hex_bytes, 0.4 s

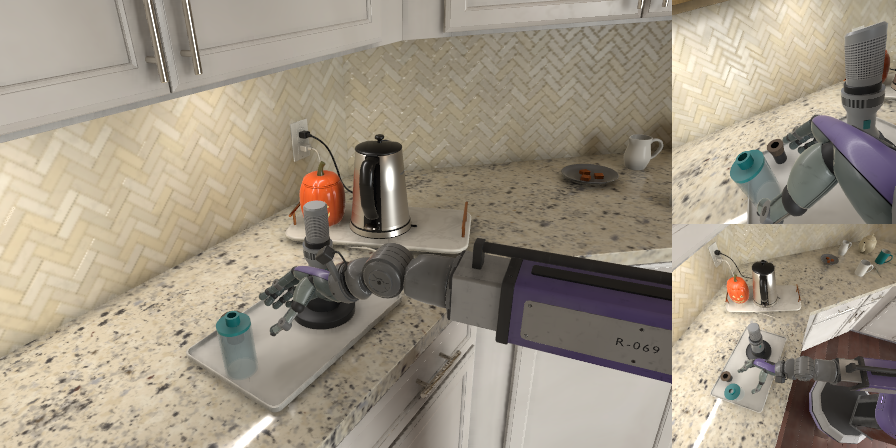R -143 511 706, -78 58 -24, -29 1 96, 81, tips 15 -1 122, 21 95 121, 4 96 123, -12 96 119, -28 95 102. Camera 1535, -3 45 89, 100 6 0

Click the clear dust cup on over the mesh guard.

7FE80A9467F180A7EB3677FF8367FA8017CB80F7FF7E88007FF7BE8008007D9810
